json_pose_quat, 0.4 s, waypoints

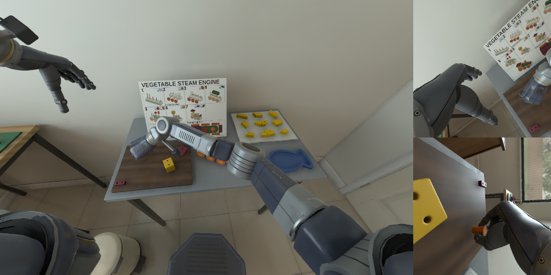R 468 315 43, 38 42 -82, -74 67 0, 7, tips 15 30 124, 16 60 125, 6 44 71, -10 40 63, -21 39 56. L 452 387 358, 0 0 -100, -100 0 0, 96, tips 15 12 123, 21 -106 124, 4 -106 125, -13 -107 122, -28 -104 102. Base. Camera 112 6 578, 66 2 -75, 3 -100 0
{"right": {"position": [0.468, 0.315, 0.043], "rotation": [0.274, -0.388, 0.872, 0.121], "gripper": 0.007, "thumb": [0.015, 0.030, 0.124], "index": [0.016, 0.060, 0.125], "middle": [0.006, 0.044, 0.071], "ring": [-0.010, 0.040, 0.063], "little": [-0.021, 0.039, 0.056]}, "left": {"position": [0.452, 0.387, 0.358], "rotation": [0.001, 0.707, -0.707, 0.000], "gripper": 0.096, "thumb": [0.015, 0.012, 0.123], "index": [0.021, -0.106, 0.124], "middle": [0.004, -0.106, 0.125], "ring": [-0.013, -0.107, 0.122], "little": [-0.028, -0.104, 0.102]}, "base": [0.000, 0.000, 0.000]}

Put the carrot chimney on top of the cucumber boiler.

{"right": {"position": [0.472, 0.245, 0.082], "rotation": [0.270, -0.389, 0.873, 0.115], "gripper": 0.000, "thumb": [0.017, 0.045, 0.120], "index": [0.018, 0.047, 0.121], "middle": [0.006, 0.044, 0.067], "ring": [-0.010, 0.040, 0.059], "little": [-0.021, 0.039, 0.053]}, "left": {"position": [0.451, 0.386, 0.358], "rotation": [0.000, 0.707, -0.707, 0.000]}}
